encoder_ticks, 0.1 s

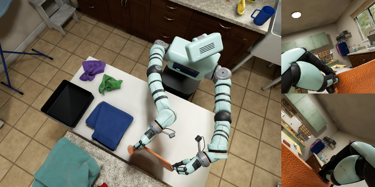R joints 132 19 -90 31 70 -80 92, 773 -47 1235, 62 -25 -74, 69 -27 67, 0, tips 10 40 103, 17 34 102, 2 45 108. L joints 101 39 -18 49 89 -62 24, 771 135 1235, 42 -62 -66, -78 12 -61, 0, tips 17 -38 103, 18 -45 106, 5 -26 98. Torso joints 159. Base. Camera 806 -24 2014, -34 -16 -93, -46 89 1
3552,2265,1023,2406,2845,1140,3096,0,10,40,103,17,34,102,2,45,108,3192,2492,1848,2604,3056,1347,2326,0,17,-38,103,18,-45,106,5,-26,98,159,0,0,2048

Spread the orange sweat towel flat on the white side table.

3553,2276,1023,2431,2846,1128,3110,0,18,72,81,14,16,90,5,26,96,3190,2493,1848,2610,3055,1348,2330,0,19,-71,81,15,-17,90,5,-26,98,159,0,0,2048
